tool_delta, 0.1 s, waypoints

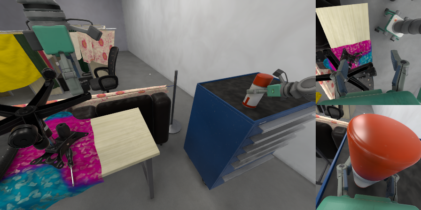R 529 316 568, -23 50 84, 96 0 27, 67. L -223 141 297, 0 100 0, 52 0 -86, 100. Base. Camera 1366, 0 59 81, 100 0 0

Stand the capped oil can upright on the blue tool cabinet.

R494499502500499500478 L500500500500500502501 B500500500
